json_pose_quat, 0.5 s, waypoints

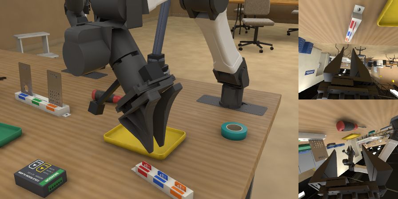R 218 -96 104, 41 75 -53, -84 53 10, 75. L 498 300 82, 10 64 -76, -98 21 4, 24. Camera 886 540 350, -78 -50 -37, -54 84 0
{"right": {"position": [0.218, -0.096, 0.104], "rotation": [0.402, -0.402, 0.776, 0.273], "gripper": 0.075}, "left": {"position": [0.498, 0.300, 0.082], "rotation": [0.255, -0.586, 0.734, 0.230], "gripper": 0.024}}

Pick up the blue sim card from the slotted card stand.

{"left": {"position": [0.498, 0.301, 0.071], "rotation": [0.259, -0.581, 0.738, 0.226], "gripper": 0.016}}
